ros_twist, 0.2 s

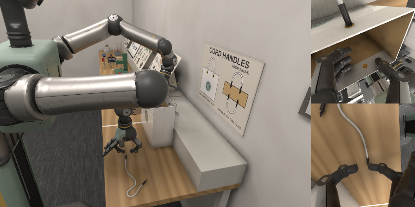R 387 -61 53, 5 1 -100, -97 25 -4, 21, tips 0 -20 129, 23 103 129, 0 18 131, -23 102 129. L 549 82 213, -38 -29 -88, -28 -87 41, 56, tips 0 38 145, 23 -35 147, 0 -36 147, -23 -36 147. Base. Camera 299 -759 659, 26 86 -45, 96 -27 4

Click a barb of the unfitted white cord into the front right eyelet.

right_twist: {linear: {x: -0.039, y: 0.022, z: -0.040}, angular: {x: -0.04, y: 0.14, z: 0.10}}
right_gripper: {position: 0.021}
right_thumb: {thumb_x: 0.000, thumb_y: 0.000, thumb_z: 0.000}
right_index: {index_x: 0.000, index_y: 0.000, index_z: 0.000}
right_middle: {middle_x: 0.000, middle_y: 0.000, middle_z: 0.000}
right_ring: {ring_x: 0.000, ring_y: 0.000, ring_z: 0.000}
left_twist: {linear: {x: 0.000, y: 0.000, z: 0.000}, angular: {x: 0.00, y: 0.00, z: 0.00}}
left_gripper: {position: 0.056}
left_thumb: {thumb_x: 0.000, thumb_y: 0.000, thumb_z: 0.000}
left_index: {index_x: 0.000, index_y: 0.000, index_z: 0.000}
left_middle: {middle_x: 0.000, middle_y: 0.000, middle_z: 0.000}
left_ring: {ring_x: 0.000, ring_y: 0.000, ring_z: 0.000}
cmd_vel: {linear: {x: 0.000, y: 0.000}, angular: {z: 0.00}}
